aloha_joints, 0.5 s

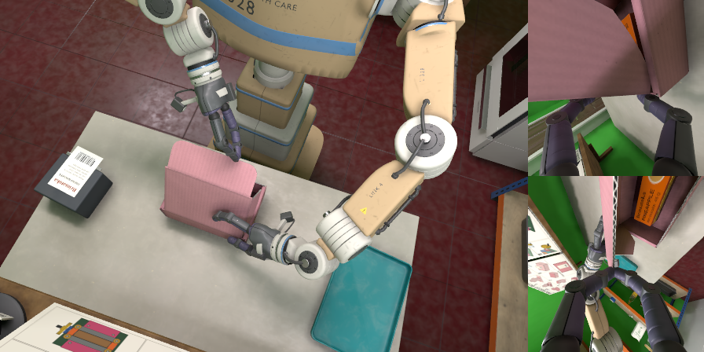R joints 116 10 -107 120 -41 -28 1, 396 59 244, 48 59 -65, -78 -5 -62, 0, tips 0 -8 146, 0 3 145. L joints 84 23 -114 53 -19 51 44, 521 90 104, -1 -82 -57, 27 54 -79, 62, tips 0 40 146, 0 -39 147. Torso joints 480. Base. Camera 650 189 854, -35 -9 -93, -39 92 6
[1.473, 0.394, -1.984, 0.921, -0.330, 0.892, 0.760, 0.49, 0.000, 0.040, 0.146, 0.000, -0.039, 0.147, 2.033, 0.169, -1.868, 2.102, -0.708, -0.480, 0.019, 0.00, 0.000, -0.008, 0.146, 0.000, 0.003, 0.145, 0.480, 0.000, 0.000, 0.000]

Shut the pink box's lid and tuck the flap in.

[1.475, 0.397, -1.983, 0.927, -0.331, 0.888, 0.760, 0.50, 0.000, 0.040, 0.146, 0.000, -0.039, 0.146, 2.005, 0.134, -1.885, 2.170, -0.734, -0.574, 0.084, 0.00, 0.000, 0.002, 0.143, 0.000, -0.007, 0.142, 0.479, 0.000, 0.000, 0.000]
